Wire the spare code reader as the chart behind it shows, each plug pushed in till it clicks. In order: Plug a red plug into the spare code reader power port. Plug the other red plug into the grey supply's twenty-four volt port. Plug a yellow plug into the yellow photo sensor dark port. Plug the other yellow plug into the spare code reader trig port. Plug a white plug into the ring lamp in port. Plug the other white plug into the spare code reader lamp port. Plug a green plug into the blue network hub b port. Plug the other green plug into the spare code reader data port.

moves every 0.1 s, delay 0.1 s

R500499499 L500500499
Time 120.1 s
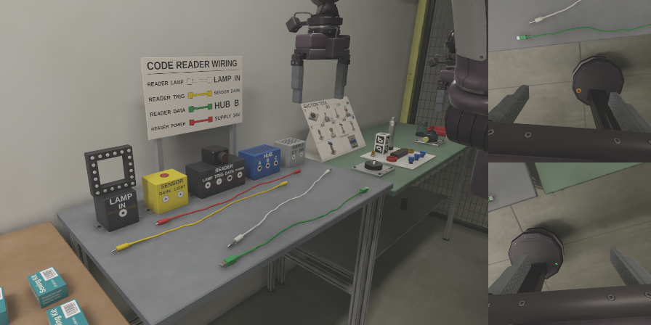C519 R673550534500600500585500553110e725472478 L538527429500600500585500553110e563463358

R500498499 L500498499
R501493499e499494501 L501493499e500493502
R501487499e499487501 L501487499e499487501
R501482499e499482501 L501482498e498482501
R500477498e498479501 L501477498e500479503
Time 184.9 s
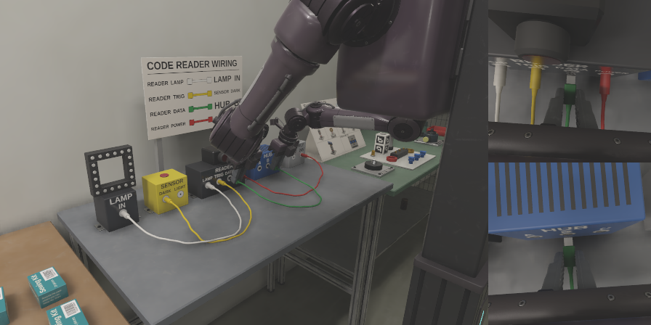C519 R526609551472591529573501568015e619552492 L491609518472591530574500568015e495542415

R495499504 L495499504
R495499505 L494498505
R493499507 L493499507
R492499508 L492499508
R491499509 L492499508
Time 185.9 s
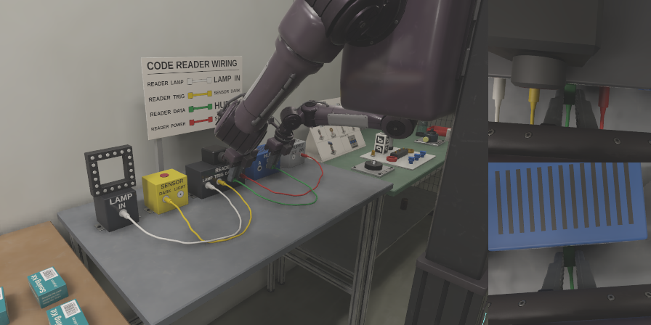C519 R524608553473592529573500568015e614551494 L489608520472592529574500568015e496540419

R502499497 L502499497
R502499497
hold
hold
R499499500500500500519 L499499500500500500519
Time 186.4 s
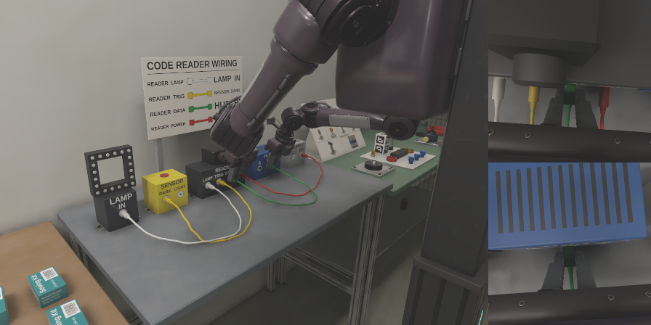C519 R524609553472591530573500568015e617551493 L489608520472591530574500568015e495541417

R498499502 L498499501
L498499502
R498499502
L498499501
hold
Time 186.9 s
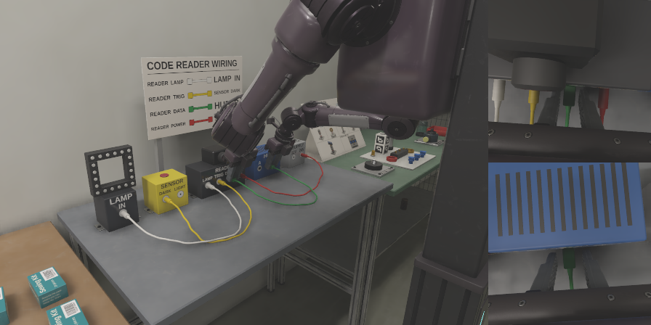C519 R524608554472591530573500568034e616551494 L488608521472591530574500568032e496540418

hold
hold
L501499498
hold
R500499498 L501499499
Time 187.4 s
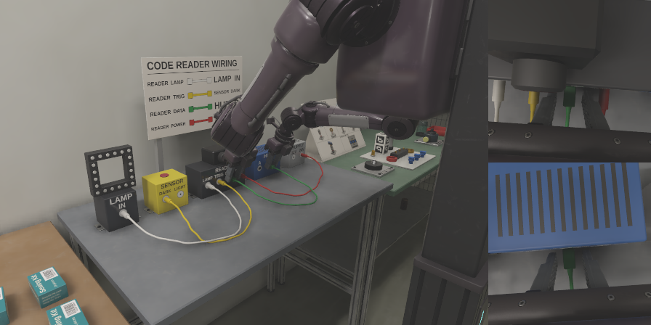C519 R524608554472591530573500568034e616551494 L488608521472591530574500568034e495540418

hold
hold
hold
R505488494 L505488493
R511476487500500500540 L511477487500500500540
R517469478500500500540 L518470479500500500540e503510485
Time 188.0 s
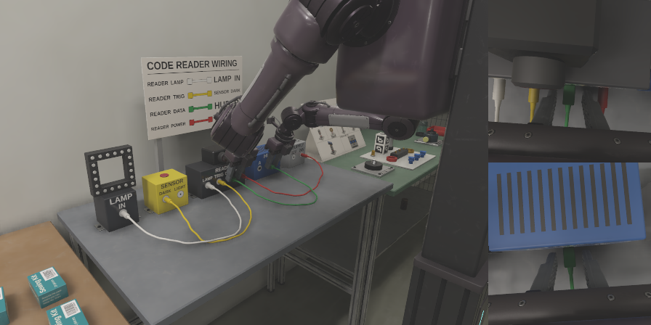C519 R524607553472591530573500568034e617551493 L489607520472591530574500568034e496541417

R523467472500500500540 L523467472500500500540e510515483
R527467469500500500540 L527467468500500500540e520519481
R528471469500500499532 L528472468500500500539
R525478473 L524478472
R519485478 L518485478499499500500
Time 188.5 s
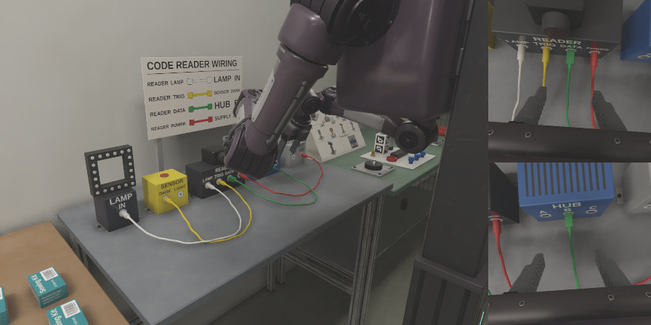C519 R538589538471591530573500568074e618558470 L503589505473591531574499567074e507552404

R511492488 L509492488
L503498496
hold
R499500499
hold
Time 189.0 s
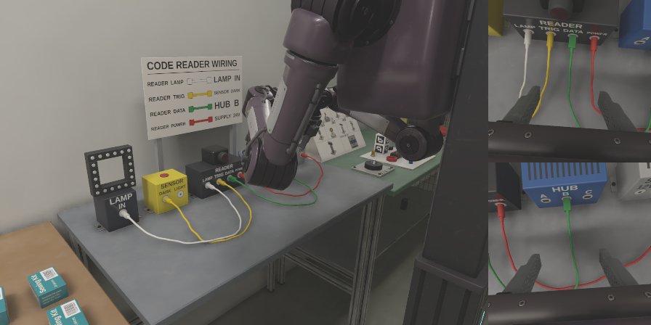C519 R542586534472591530573500568080e615559464 L507586501472591530573500568080e511554403

hold
hold
hold
L500499499
hold
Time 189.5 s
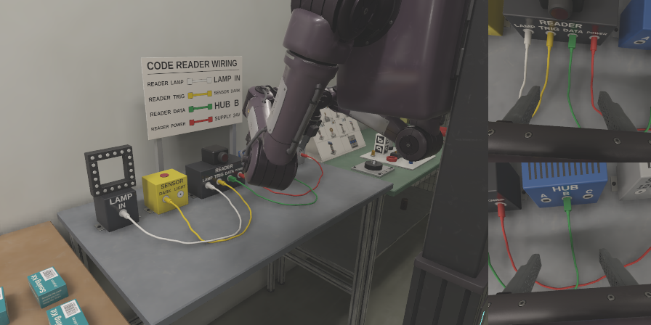C519 R542586534472591530573500568080e615559464 L507586501472591530573500568080e511554403

hold
hold
hold
hold
hold
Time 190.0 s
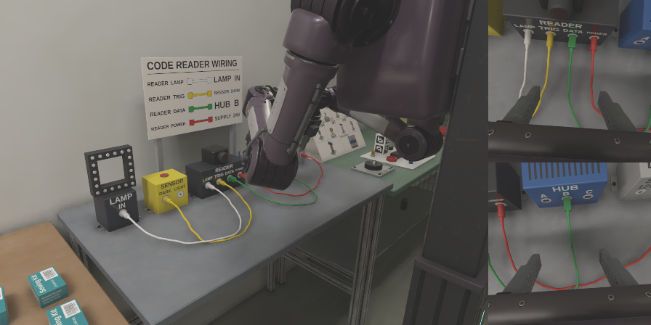C519 R542586534472591530573500568080e615559464 L507586501472591530573500568080e511554403

hold
hold
hold
hold
hold
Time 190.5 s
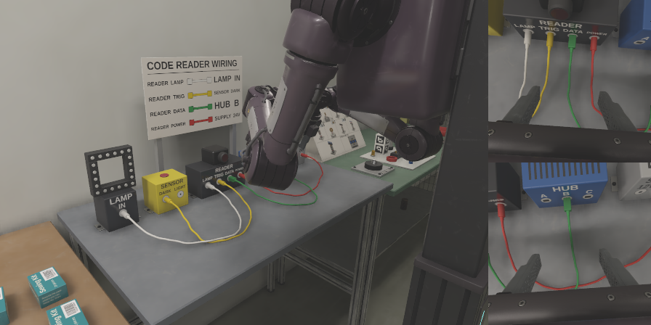C519 R542586534472591530573500568080e615559464 L507586501472591530573500568080e511554403

done
